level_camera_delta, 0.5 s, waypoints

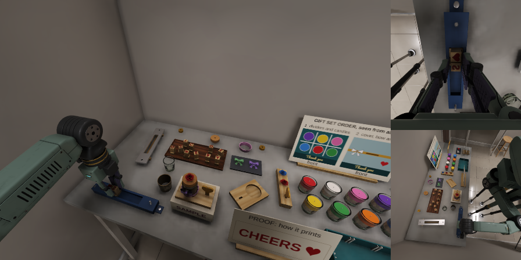R -276 490 305, 0 100 0, 31 0 95, 24. Base. Camera 539, 0 62 78, 100 0 0

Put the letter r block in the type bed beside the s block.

R518456515511515510500 B500500500
